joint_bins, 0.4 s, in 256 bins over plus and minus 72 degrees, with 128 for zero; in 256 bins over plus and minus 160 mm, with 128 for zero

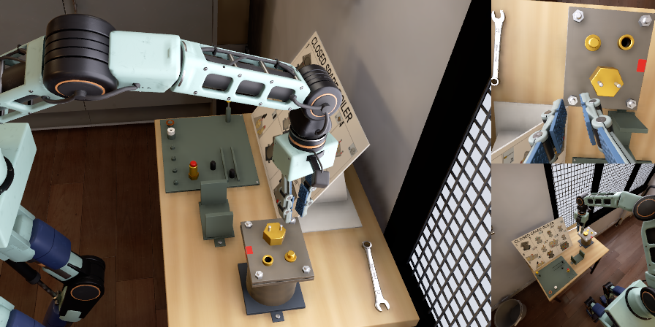R joints 28 52 40 70 -33 69 79, 637 -61 956, -1 0 -100, -91 -41 0, 23. Torso joints 361. Base. Camera 458 -718 1735, 8 71 -70, 100 -7 5

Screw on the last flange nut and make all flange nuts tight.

129 130 129 130 125 125 130 43 128 128 128 128
